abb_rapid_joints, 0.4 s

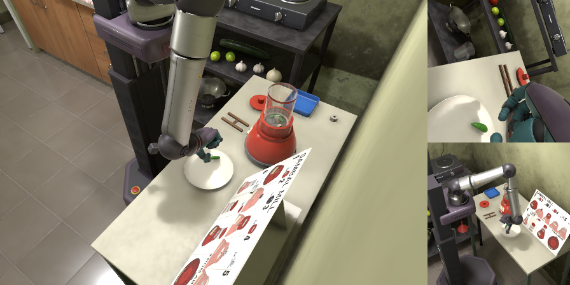R joints 24 73 -18 98 -120 -68 -35, 370 -107 50, 33 28 -90, -48 87 10, 9, tips 18 30 106, 18 64 108, 6 43 74, -10 40 66, -22 39 59. Torso joints 847. Base. Camera 738 -569 803, -40 51 -77, 79 62 0
MoveAbsJ [24.4,73.4,-18.2,97.6,-119.7,-68.4,-34.8], vmax, fine, tool0;
g_MoveTo 8.6;
Set_thumb [17.9,30.2,106.3];
Set_index [17.9,64.1,107.9];
Set_middle [6.5,43.4,73.7];
Set_ring [-9.8,40.2,66.1];
Set_little [-21.5,39.0,59.4];
Set_torso [847.1];
Set_base [0.0,0.0,0.0];

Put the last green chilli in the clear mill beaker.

MoveAbsJ [23.1,77.6,-17.1,93.7,-120.5,-68.2,-35.0], vmax, fine, tool0;
g_MoveTo 11.0;
Set_thumb [17.9,28.2,106.3];
Set_index [17.9,65.1,107.9];
Set_middle [6.5,43.9,73.9];
Set_ring [-9.9,40.4,65.9];
Set_little [-21.3,39.1,59.8];
Set_base [0.0,0.1,0.0];
